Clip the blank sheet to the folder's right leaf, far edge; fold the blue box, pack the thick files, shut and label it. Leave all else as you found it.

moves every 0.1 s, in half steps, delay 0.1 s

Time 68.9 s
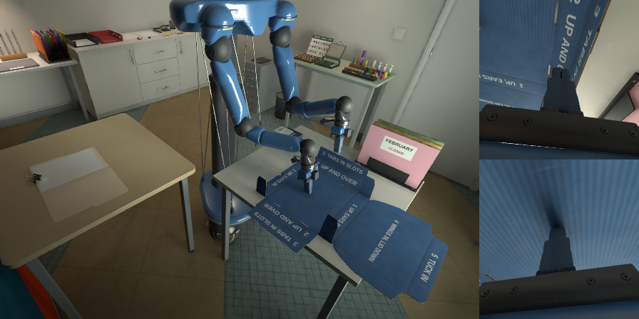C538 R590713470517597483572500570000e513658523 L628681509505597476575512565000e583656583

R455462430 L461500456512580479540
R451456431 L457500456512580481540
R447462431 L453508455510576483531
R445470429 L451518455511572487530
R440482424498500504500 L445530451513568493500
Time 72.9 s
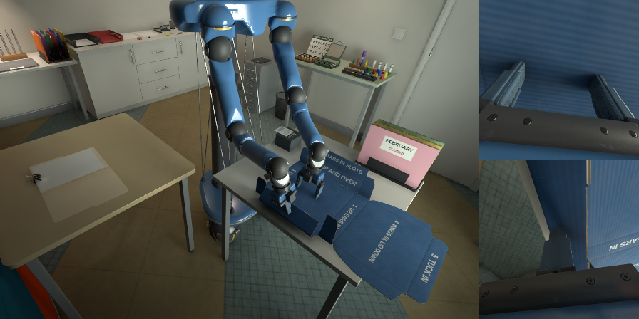C538 R556698426529596498571480568000e504651498 L590714473500600500570500428093e574628546

R551494543500500502500
R544498538498500504500
R517476512498500504500
R486450481498500502500
R470438463498500502500
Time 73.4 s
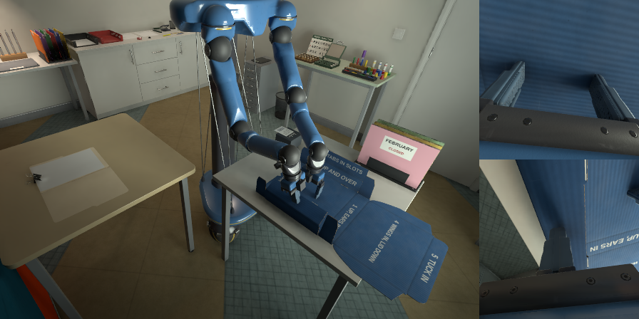C538 R565691435526597496571484568000e508652503 L590714473500600500570500428093e574627546

R468444463498500502500
R481468476498498502500
R495492488
hold
hold
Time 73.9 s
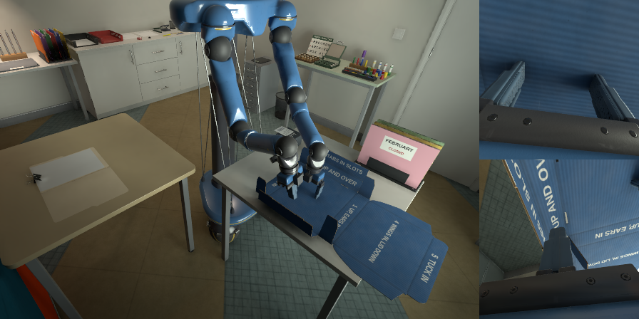C538 R559680429525597494571486569000e507650498 L590714473500600500570500428093e574627546

R502506496
hold
hold
R503508492
R505510489
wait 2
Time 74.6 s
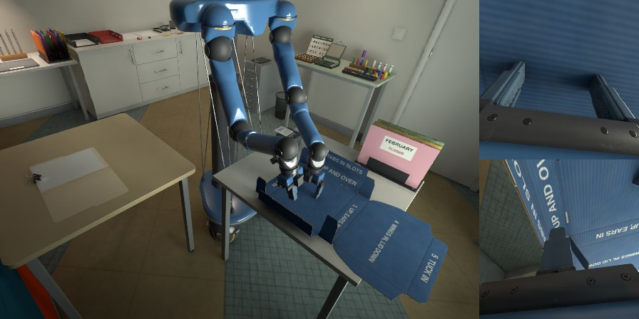C538 R559681429524597494571486569000e507649497 L590714473500600500570500428093e574628546

hold
R477504532496502500500
R453502569490502499500
R442502582488500499500
R442502582490500499500
R444502582490500499500
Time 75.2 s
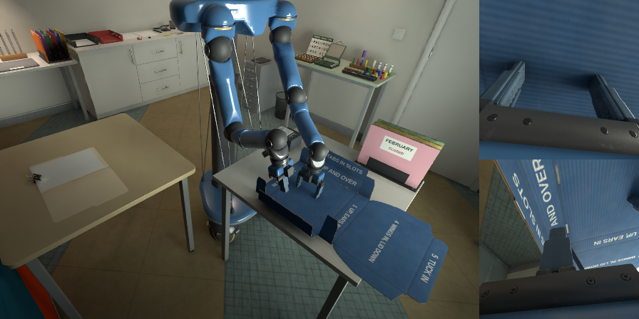C538 R551680441525596488571490569000e500658510 L590714473500600500570500428093e574627545

R444502580490500499500
R444502582490500499500
R444504580490502499500
R449510572490502501500
R456518559494500501500
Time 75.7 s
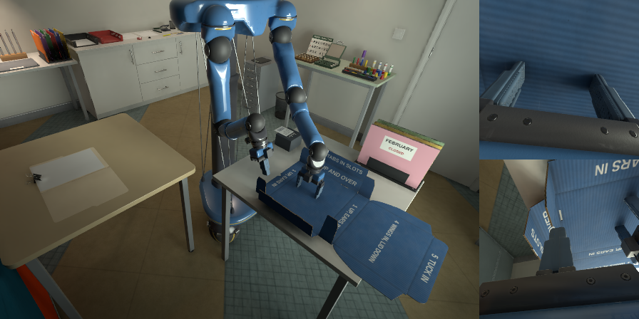C538 R535680465527593477572497570000e485666537 L590714473500600500570500428093e574627546

R466536538498500502500
R478554516503500506500
R486566501507500507500
R495566488509500507500
R521532466
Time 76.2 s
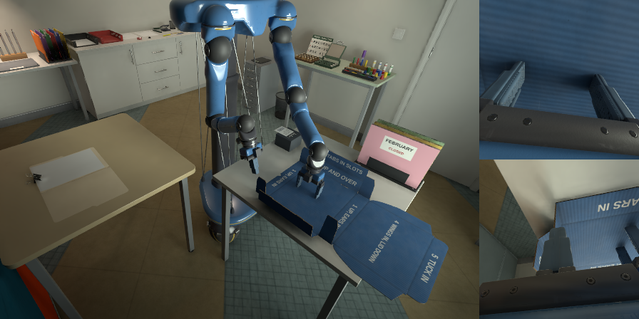C538 R526691475524594475572500569000e476666553 L590714473500600500570500428093e574627546

R549494445
R560484438
R566496433
R566514433
R564530433
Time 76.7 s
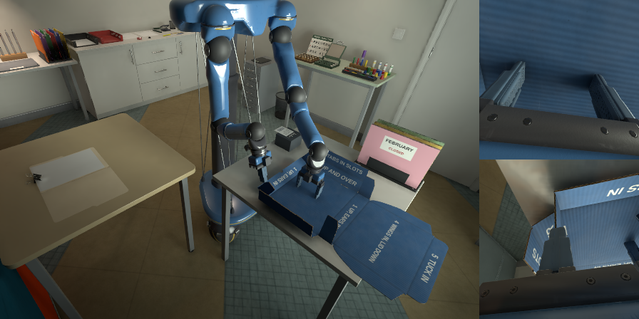C538 R537691462522595477572500569000e485666537 L590714473500600500570500428092e574627545

R560544440
R557546444
R550516457
R545480465
R543462469500500500500
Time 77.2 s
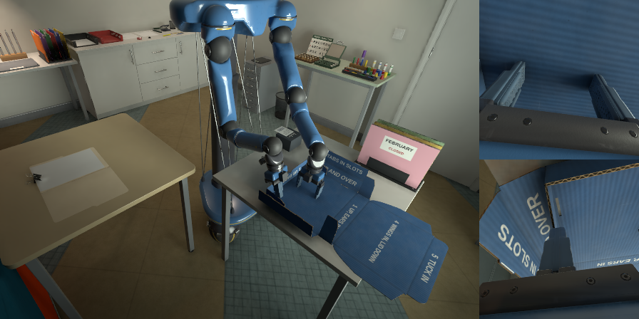C538 R552697447522595478572500569000e496663523 L590714473500600500570500428092e574627546

R540462474
R522478484
R507494491
hold
hold
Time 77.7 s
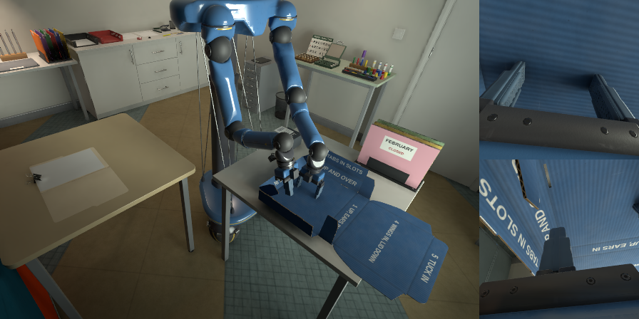C538 R559689443521595478572500569000e502660516 L590714473500600500570500428092e574627546

hold
hold
hold
R502502498
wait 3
R534492462493500493500
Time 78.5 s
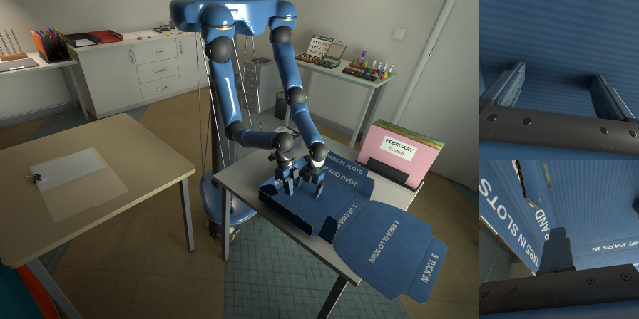C538 R559689443522595478572500569000e502660516 L590714473500600500570500428092e574627546

R565480431487500487500
R574474422484500486500
R574474422482500484500
R574476420484500484500
R574482420486500485500
